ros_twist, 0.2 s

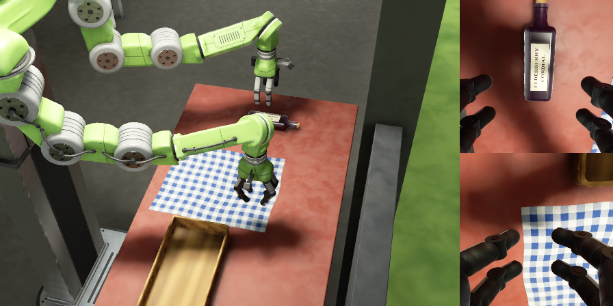R 595 -11 917, 0 0 -100, -100 0 0, 30, tips 18 -23 147, 18 23 146, -18 23 146, -18 -23 147. L 523 421 923, 1 0 -100, 1 -100 0, 86, tips 18 51 147, 18 -51 147, -18 -51 147, -18 51 147. Base. Camera 885 -1092 2241, -22 66 -72, 96 27 -4

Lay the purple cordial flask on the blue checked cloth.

right_twist: {linear: {x: 0.001, y: -0.003, z: -0.064}, angular: {x: 0.00, y: 0.00, z: 0.00}}
right_gripper: {position: 0.030}
right_thumb: {thumb_x: 0.000, thumb_y: 0.000, thumb_z: 0.000}
right_index: {index_x: 0.000, index_y: 0.000, index_z: 0.000}
right_middle: {middle_x: 0.000, middle_y: 0.000, middle_z: 0.000}
right_ring: {ring_x: 0.000, ring_y: 0.000, ring_z: 0.000}
left_twist: {linear: {x: 0.000, y: -0.004, z: -0.064}, angular: {x: 0.00, y: 0.00, z: 0.00}}
left_gripper: {position: 0.086}
left_thumb: {thumb_x: 0.000, thumb_y: 0.000, thumb_z: 0.000}
left_index: {index_x: 0.000, index_y: 0.000, index_z: 0.000}
left_middle: {middle_x: 0.000, middle_y: 0.000, middle_z: 0.000}
left_ring: {ring_x: 0.000, ring_y: 0.000, ring_z: 0.000}
cmd_vel: {linear: {x: 0.000, y: 0.000}, angular: {z: 0.00}}
